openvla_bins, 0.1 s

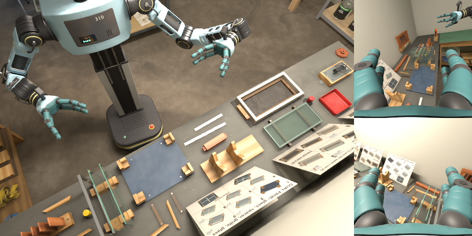R -377 9 814, 84 52 -17, -53 68 -51, 112, tips 19 -66 131, 19 66 131, -19 66 131, -19 -66 131. L 121 -206 885, -64 73 -26, -74 -47 48, 112, tips 19 66 131, 19 -66 131, -19 -66 131, -19 66 131. Base. Camera 1210, 0 -43 -90

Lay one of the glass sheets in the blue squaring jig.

129 129 128 128 128 128 255 128 128 128 128 128 128 128 128 128 128 128 128 129 129 128 128 128 128 255 128 128 128 128 128 128 128 128 128 128 128 128 145 141 132
